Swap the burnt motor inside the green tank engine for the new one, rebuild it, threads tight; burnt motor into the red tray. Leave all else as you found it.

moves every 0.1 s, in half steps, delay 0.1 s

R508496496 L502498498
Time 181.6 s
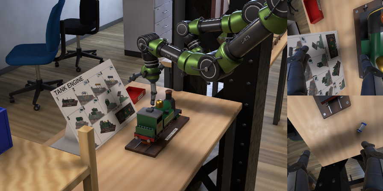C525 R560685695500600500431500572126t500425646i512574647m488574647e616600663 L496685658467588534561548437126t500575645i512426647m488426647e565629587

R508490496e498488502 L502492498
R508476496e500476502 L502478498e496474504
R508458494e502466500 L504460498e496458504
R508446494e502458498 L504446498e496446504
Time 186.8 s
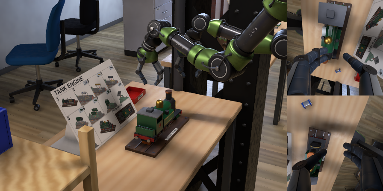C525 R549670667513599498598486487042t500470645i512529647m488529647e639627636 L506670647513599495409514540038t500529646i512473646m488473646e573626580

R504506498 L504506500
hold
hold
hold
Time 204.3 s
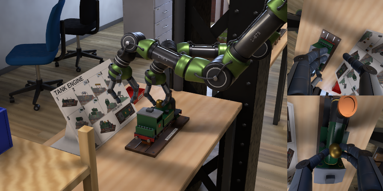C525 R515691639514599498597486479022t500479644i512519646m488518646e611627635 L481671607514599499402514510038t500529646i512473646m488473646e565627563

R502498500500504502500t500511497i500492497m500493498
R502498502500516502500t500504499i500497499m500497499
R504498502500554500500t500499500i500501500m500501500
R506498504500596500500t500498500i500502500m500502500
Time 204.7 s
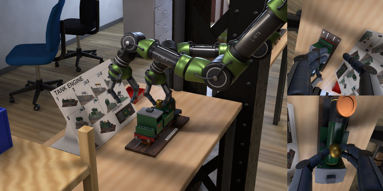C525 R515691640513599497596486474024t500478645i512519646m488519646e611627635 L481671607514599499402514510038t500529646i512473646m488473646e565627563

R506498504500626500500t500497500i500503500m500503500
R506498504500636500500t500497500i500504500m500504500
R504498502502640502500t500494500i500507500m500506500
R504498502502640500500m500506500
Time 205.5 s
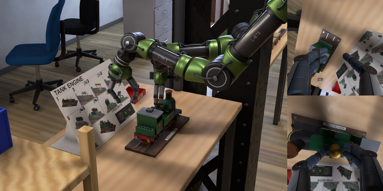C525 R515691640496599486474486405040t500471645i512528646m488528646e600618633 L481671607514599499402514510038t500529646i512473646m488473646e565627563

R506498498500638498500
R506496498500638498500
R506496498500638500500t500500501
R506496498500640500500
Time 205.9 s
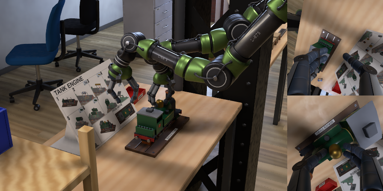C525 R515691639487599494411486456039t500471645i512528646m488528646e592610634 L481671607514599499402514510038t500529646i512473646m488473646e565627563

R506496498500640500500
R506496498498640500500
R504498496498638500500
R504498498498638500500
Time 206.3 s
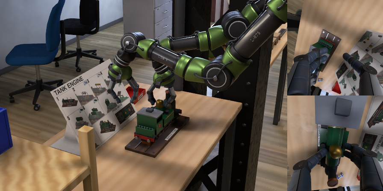C525 R515690639487599506408485537039t500471646i512528646m488528646e590608638 L481671607514599499402514510038t500529646i512473646m488473646e565627563

R500498498498638502500
R502498498498638502500
R500498500498640502500
R500498500498640502500
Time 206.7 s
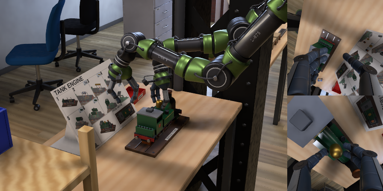C525 R515691639495599514466485593039t500471646i512528646m488528646e596615640 L481671607514599499402514510038t500529646i512473646m488473646e565627563

R500498500500638502500
R500498500500638502500
R500498502500638502500
R500498502500638502500
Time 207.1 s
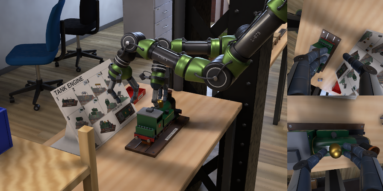C525 R515690639507599513547485587039t500471646i512528646m488528646e604622640 L481671607514599499402514510038t500529646i512473646m488473646e565627563

R502498502500638502500
R502498502500630502500
R500498500500592504500
R500498498500548504500
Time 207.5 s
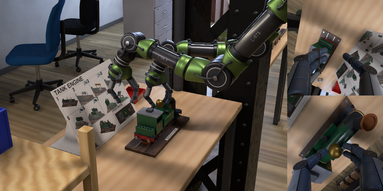C525 R515690640514599504595485526039t500471646i512528646m488528646e610626638 L481671607514599499402514510038t500529646i512473646m488473646e565627563

hold
hold
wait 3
R506498500
R508498500
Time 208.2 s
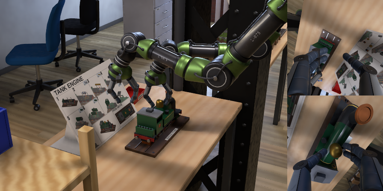C525 R514690639513599502598487514039t500471646i512528646m488528646e611627637 L481671607514599499402514510038t500529646i512473646m488473646e565627563

hold
hold
hold
R502498502500498498500t500504500i500497500m500497500
R500498502t500511500i500489500m500489500
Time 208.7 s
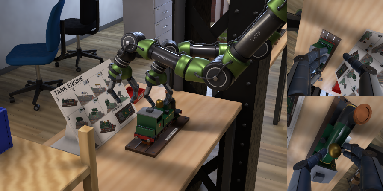C525 R515690639513599502598487514039t500471646i512528646m488528646e612628637 L481671607514599499402514510038t500529646i512473646m488473646e565627563

R500498502500496498500t500504499i500497500m500497500
R500498500500494500500t500501500i500498500m500498500
R502498500500484500500i500495500m500495500
R502498498500468500500t500508498i500495499m500495499
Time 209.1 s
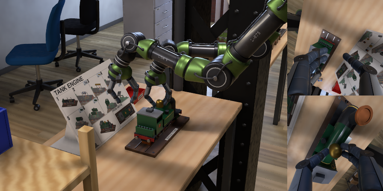C525 R515690639514599503598485516029t500476646i512523647m488523646e611627637 L481671607514599499402514510038t500529646i512473646m488473646e565627563

R504498498498434500500t500514495i500491497m500491497
R504498496498398500500t500518494i500489496m500489496
R506498496498374500500t500516494
R506498496498364500500
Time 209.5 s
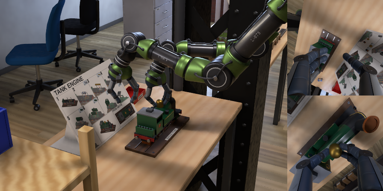C525 R515691639513599507587485548023t500479645i512519646m488519646e609626638 L481671607514599499402514510038t500529646i512473646m488473646e565627563

R508496498498364500500
R508496498498364500500
R508496498498364500500
R508496500498362498500
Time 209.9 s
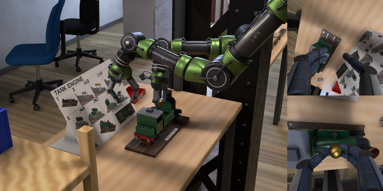C525 R515691639504599514524485596022t500479645i512519646m488519646e603621640 L481671607514599499402514510038t500529646i512473646m488473646e565627563

R508496500498362498500
R508496502498362498500
R508496502498364498500
R508496502500364498500
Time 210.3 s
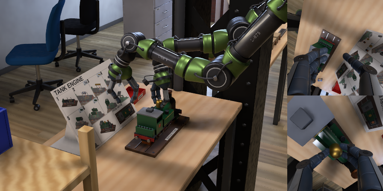C525 R515691639492599512445486582022t500479645i512519646m488519646e595613640 L481671607514599499402514510038t500529646i512473646m488473646e565627563

R508496504500364500500
R506496504500364500500
R506496504500364498500
R504496504500364498500
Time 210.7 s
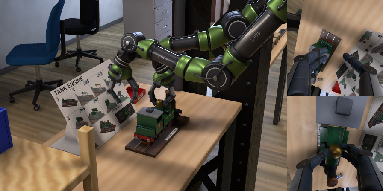C525 R516691640486599502402486516022t500480645i512519646m488519646e590608638 L481671607514599499402514510038t500529646i512473646m488473646e565627563

R504496504500364498500
R504496504500362500500
R502496504500362500500
R502496502502362500500
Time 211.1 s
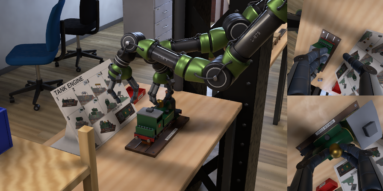C525 R515690640489599491422486439022t500480645i512519646m488519646e592610634 L481671607514599499402514510038t500529646i512473646m488473646e565627563

R502496502502364500500i500488496
R502496502500364502500
R500496500500364500500
R500496500500364502500
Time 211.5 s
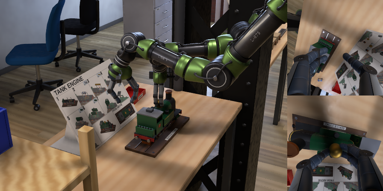C525 R515690640500599486492486401022t500480645i512519646m488519646e600618633 L481671607514599499402514510038t500529646i512473646m488473646e565627563

R502496498500364502500
R502496498498364502500
R502498498498364502500
R502498498498370502500
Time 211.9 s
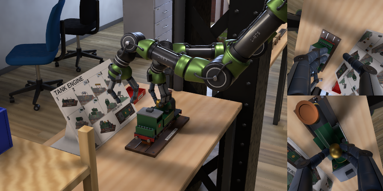C525 R515690640511599490567485428022t500479645i512519646m488519646e607625634 L481671607514599499402514510038t500529646i512473646m488473646e565627563

R502496498498408502500
hold
R504496500498486502500
hold
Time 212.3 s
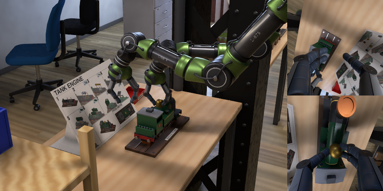C525 R515690640514599498597485478022t500480645i512519646m488519646e610627635 L481671607514599499402514510038t500529646i512473646m488473646e565627563

hold
R504496502498506500500t500511496i500491497m500492497
R504498502498518500500t500504499i500497499m500497499
R506498502498556500500t500499500i500501500m500501500
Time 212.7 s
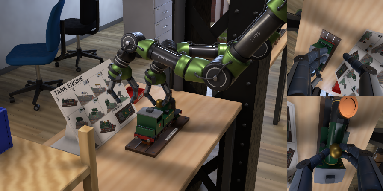C525 R515690640514599498597486479022t500479645i512519646m488519646e611627635 L481671607514599499402514510038t500529646i512473646m488473646e565627563

R506498504498598500500t500498500i500502500m500502500
R506498504500626500500t500497500i500503500m500503500
R506498502500636500500t500497500i500505500m500504500
R506498500502638500500t500494500i500506500m500506500
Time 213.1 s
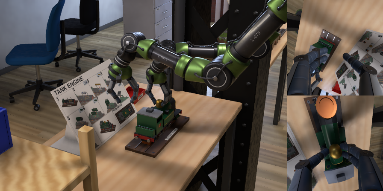C525 R515690640511599491577485437028t500477645i512521646m488522646e609626634 L481671607514599499402514510038t500529646i512473646m488473646e565627563

R506498500502640500500t500496500i500505500
R506498500502640500500m500503500
R506498500502640500500i500502500
R506496500500638498500t500499500
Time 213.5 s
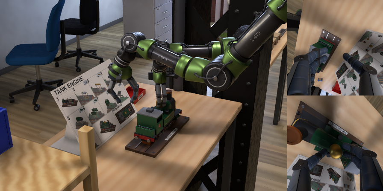C525 R515690640501599486505486401038t500472645i512527646m488528646e602620633 L481671607514599499402514510038t500529646i512473646m488473646e565627563

R506496500500638498500
R506496500500638498500
R508498498500640498500
R506498498500640498500
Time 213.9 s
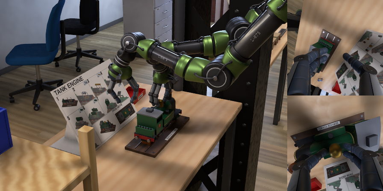C525 R515690640490599490429486431039t500471645i512528646m488528646e593612634 L481671607514599499402514510038t500529646i512473646m488473646e565627563

R506496496500638500500
R504496496500638500500
R506496496500638500500
R504496498500640500500
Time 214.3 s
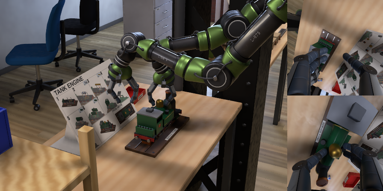C525 R515690639486599501401486506039t500471645i512528646m488528646e589607637 L481671607514599499402514510038t500529646i512473646m488473646e565627563

R504498498500640500500
R502498498498638500500
R502498498498638502500
R500498500500638502500
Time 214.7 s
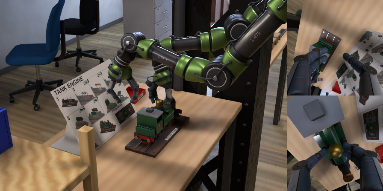C525 R515690639492599512439486578039t500471645i512528646m488528646e594612640 L481671607514599499402514510038t500529646i512473646m488473646e565627563

R502498500500640502500
R500498500500640502500
R500498500500638502500
R500498502500638502500
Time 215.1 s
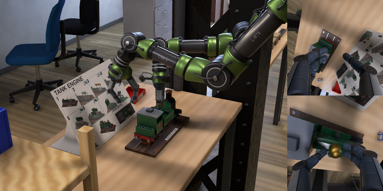C525 R515690639503599515518485597039t500471645i512528646m488528646e602620640 L481671607514599499402514510038t500529646i512473646m488473646e565627563

R500498502500638502500
R502498502500638502500
R500498502500630502500
R500498500500592502500
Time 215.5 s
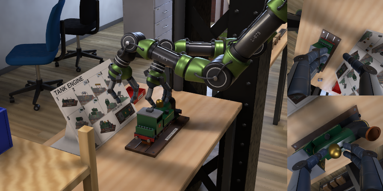C525 R515690640513599508584485552039t500471645i512528646m488528646e609625638 L481671607514599499402514510038t500529646i512473646m488473646e565627563

R500498500500548502500
hold
R504498500
hold
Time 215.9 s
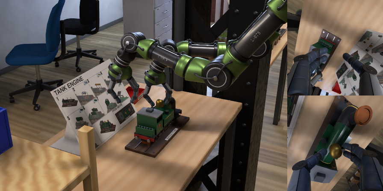C525 R514690640514599501598486514039t500471645i512528646m488528646e610627637 L481671607514599499402514510038t500529646i512473646m488473646e565627563

Rt500503500i500496500m500497500
R504498498502498502500t500511500i500489500m500489500
Rt500503500i500498500m500498500
R504500498502496502500t500501500i500499500m500499500
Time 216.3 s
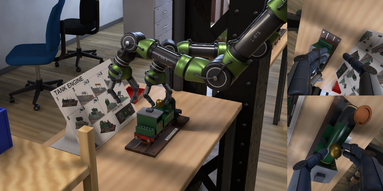C525 R515690640514599502598486514033t500474645i512524646m488525646e611627637 L481671607514599499402514510038t500529646i512473646m488473646e565627563

R504500500502492500500i500496500m500496500
R504500500500484500500t500506499i500495499m500495499
R502498500500468500500t500513497i500490498m500490498
R504498498500434500500t500499500i500500501m500500501
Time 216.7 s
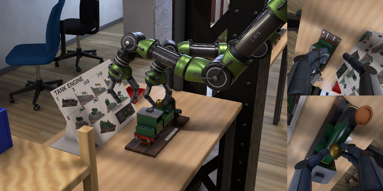C525 R515690639513599504597486518026t500476645i512520646m488520646e611627637 L481671607514599499402514510038t500529646i512473646m488473646e565627563

R504498496500398498500t500504499i500496499m500496499
R506498496500374498500t500510497i500491497m500492497
R506498496498364498500t500515495i500488496m500489496
R506498498498362500500
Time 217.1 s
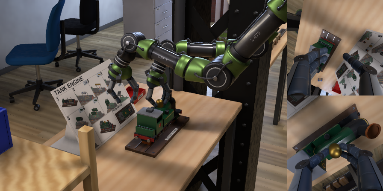C525 R515690639511599511575485564024t500477645i512519646m488518646e609625638 L481671607514599499402514510038t500529646i512473646m488473646e565627563

R506498498498364500500t500515495i500487496m500489497
R508496498498364500500
R508496498500364498500
R508496500500364498500
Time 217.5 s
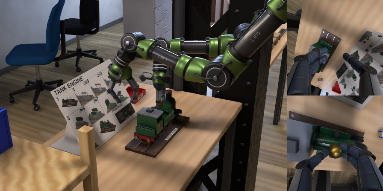C525 R515690639500599515504485599022t500479644i512519646m488518646e602620640 L481671607514599499402514510038t500529646i512473646m488473646e565627563

R508498500500364498500
R508496500500364498500
R508496502500362498500
R508496502500362496500
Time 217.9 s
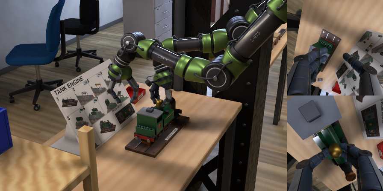C525 R516690639489599511430484570022t500479644i512519647m488518646e594613639 L481671607514599499402514510038t500529646i512473646m488473646e565627563

R506496502500364496500
R506496502500364498500
R506498502500364498500
R506498502502362500500
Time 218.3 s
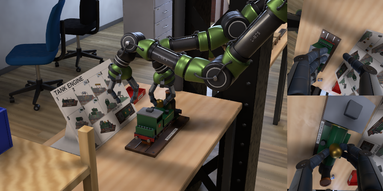C525 R516690640486599499401486495022t500479644i512519647m488518646e590608637 L481671607514599499402514510038t500529646i512473646m488473646e565627563

R504496502502362500500
R504498502502362500500
R502498502502362500500
R502498502502362500500
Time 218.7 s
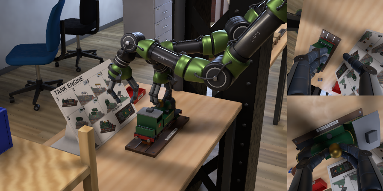C525 R515690640491599489436486424022t500479644i512519647m488518647e594613634 L481671607514599499402514510038t500529646i512473646m488473646e565627563

R502498502502362500500
R502498500502364502500
R502498500502364502500
R502498500500362502500
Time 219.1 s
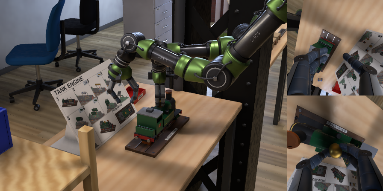C525 R515690640503599486513486402022t500479645i512519647m488518646e602620633 L481671607514599499402514510038t500529646i512473646m488473646e565627563

R502498498500362502500
R502498498500362502500
R502498498500370502500
R502498500498408504500
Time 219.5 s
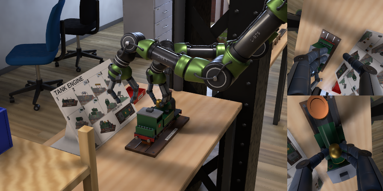C525 R515690640513599493581485443022t500478645i512518646m488517646e609626634 L481671607514599499402514510038t500529646i512473646m488473646e565627563

hold
R502498502498486504500
hold
hold
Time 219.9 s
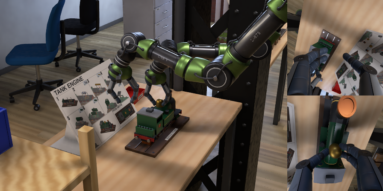C525 R515690639514599498597486480022t500478645i512518646m488517646e611627635 L481671607514599499402514510038t500529646i512473646m488473646e565627563

R502498502498506502500t500511497i500491497m500492497
R502498502498518502500t500504499i500497499m500497499
R504498502498552502500t500499500i500501500m500501500
R504498504498590502500t500498500i500502500m500502500
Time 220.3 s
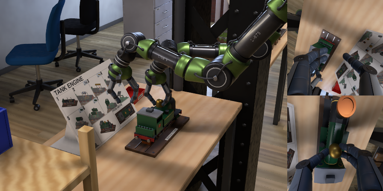C525 R515690640514599498596486477023t500478645i512518647m488518646e611627635 L481671607514599499402514510038t500529646i512473646m488473646e565627563

R504498504500618502500t500497500i500504500m500503500
R504498502500628502500t500497500i500505500m500504500
R504496500502630502500t500494500i500508500m500508500
R504496502502630502500t500497500
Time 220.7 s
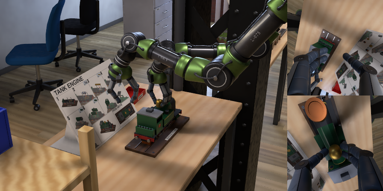C525 R515690640510599490566486426030t500474645i512522647m488522647e608625634 L481671607514599499402514511038t500529646i512473646m488473646e565627563

R504496502502630500500m500505500
R504498500500630500500
R504498500500628500500
R506498500500628500500
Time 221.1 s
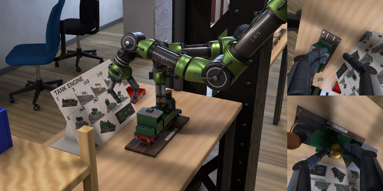C525 R515690640499599486494486401040t500471645i512528647m488528647e601619633 L481671607514599499402514510038t500529646i512473646m488473646e565627563

R506496498500628500500
R506496498500630500500
R506496498500630500500
R506498498500630500500
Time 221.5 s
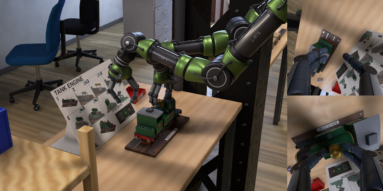C525 R516690640490599490433486427040t500471645i512528647m488528647e593612634 L481671607514599499402514510038t500529646i512473646m488473646e565627563

R506498498500628500500
R506496498500628500500
R506496498498630500500
R504496498498630502500
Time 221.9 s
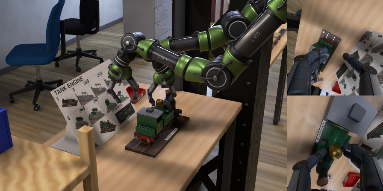C525 R515690639486599501401486496040t500471645i512528647m488528647e590608637 L481671607514599499402514510038t500529646i512473646m488473646e565627563

R504498498498630502500
R502498498500628502500
R502498498498628500500
R500498498498622500500
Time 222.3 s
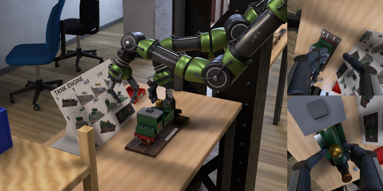C525 R515690639490599512434485574040t500471645i512528647m488528647e594612639 L481671607514599499402514510038t500529646i512473646m488473646e565627563

R502498498498586502500
R504498498498544502500
R504498500
hold
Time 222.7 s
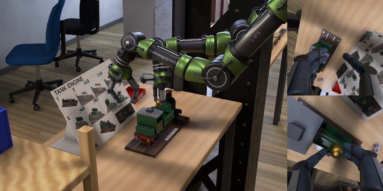C525 R515690639498599514484485598040t500471645i512528647m488528647e599618640 L481671607514599499402514510038t500529646i512473646m488473646e565627563

R502498500500500500500
hold
R504498500
Rt500504500i500496500m500496500
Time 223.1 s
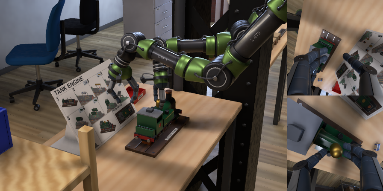C525 R515690639498599514485486598040t500471645i512528647m488528647e599618640 L481671607514599499402514510038t500529646i512473646m488473646e565627563

Rt500511500i500489500m500489500
R502498502500498500500t500504499i500497499m500496499
R502498502500496500500t500501500i500498500m500497500
R502498500500492500500t500501500i500499500m500499500
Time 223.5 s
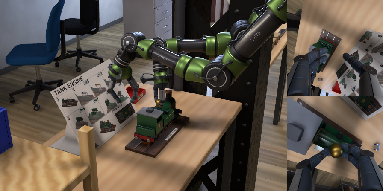C525 R515690639498599514485486598027t500477645i512522646m488522646e599618640 L481671607514599499402514510038t500529646i512473646m488473646e565627563

R504498500500484500500t500508499i500493499m500494499
R506498500500468500500t500514496i500489497m500489497
R506498502500432500500t500516494i500487496m500487496
R506498502502396500500
